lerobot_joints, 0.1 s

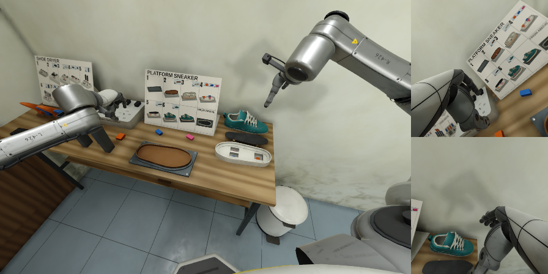R joints 45 78 -21 118 -129 95 -91, 595 -382 309, 28 11 -95, 68 -73 12, 104, tips 9 -11 130, 25 115 133, 7 117 132, -11 120 127. L joints 57 58 -61 106 34 -51 45, 758 217 204, 32 6 -95, -86 43 -26, 35, tips 13 -16 134, 16 -86 135, 7 -47 80, -11 -44 71. Torso joints 714. Base. Camera 133 -18 633, 67 -16 -73, -23 -97 0
{"right_j1.pos": 44.7, "right_j2.pos": 78.5, "right_j3.pos": -21.4, "right_j4.pos": 117.9, "right_j5.pos": -128.6, "right_j6.pos": 94.9, "right_j7.pos": -90.8, "right_grip.pos": 100, "right_thumb_x.pos": 8.8, "right_thumb_y.pos": -11.5, "right_thumb_z.pos": 130.4, "right_index_x.pos": 24.9, "right_index_y.pos": 115.2, "right_index_z.pos": 132.6, "right_middle_x.pos": 6.5, "right_middle_y.pos": 117.2, "right_middle_z.pos": 132.2, "right_ring_x.pos": -11.4, "right_ring_y.pos": 120.2, "right_ring_z.pos": 127.4, "left_j1.pos": 57.3, "left_j2.pos": 58.0, "left_j3.pos": -61.4, "left_j4.pos": 105.5, "left_j5.pos": 33.5, "left_j6.pos": -51.2, "left_j7.pos": 45.3, "left_grip.pos": 34, "left_thumb_x.pos": 12.9, "left_thumb_y.pos": -15.7, "left_thumb_z.pos": 133.9, "left_index_x.pos": 15.9, "left_index_y.pos": -86.2, "left_index_z.pos": 135.2, "left_middle_x.pos": 6.6, "left_middle_y.pos": -47.4, "left_middle_z.pos": 79.9, "left_ring_x.pos": -10.8, "left_ring_y.pos": -43.5, "left_ring_z.pos": 71.3, "t1.pos": 714.2, "forward.pos": 0.0, "left.pos": 0.0, "turn_left.pos": 0.0}

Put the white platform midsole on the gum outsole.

{"right_j1.pos": 48.6, "right_j2.pos": 73.3, "right_j3.pos": -28.8, "right_j4.pos": 117.2, "right_j5.pos": -132.8, "right_j6.pos": 99.6, "right_j7.pos": -95.5, "right_grip.pos": 100, "right_thumb_x.pos": 8.3, "right_thumb_y.pos": -17.0, "right_thumb_z.pos": 129.4, "right_index_x.pos": 24.9, "right_index_y.pos": 119.4, "right_index_z.pos": 131.4, "right_middle_x.pos": 6.5, "right_middle_y.pos": 119.5, "right_middle_z.pos": 131.7, "right_ring_x.pos": -11.4, "right_ring_y.pos": 120.1, "right_ring_z.pos": 127.5, "left_j1.pos": 60.4, "left_j2.pos": 57.6, "left_j3.pos": -66.3, "left_j4.pos": 98.2, "left_j5.pos": 35.5, "left_j6.pos": -49.4, "left_j7.pos": 38.1, "left_grip.pos": 34, "left_thumb_x.pos": 13.2, "left_thumb_y.pos": -15.0, "left_thumb_z.pos": 133.9, "left_index_x.pos": 16.4, "left_index_y.pos": -86.9, "left_index_z.pos": 134.7, "left_middle_x.pos": 6.6, "left_middle_y.pos": -47.4, "left_middle_z.pos": 80.0, "left_ring_x.pos": -10.8, "left_ring_y.pos": -43.5, "left_ring_z.pos": 72.1, "t1.pos": 711.1, "forward.pos": 0.0, "left.pos": -0.1, "turn_left.pos": 0.0}
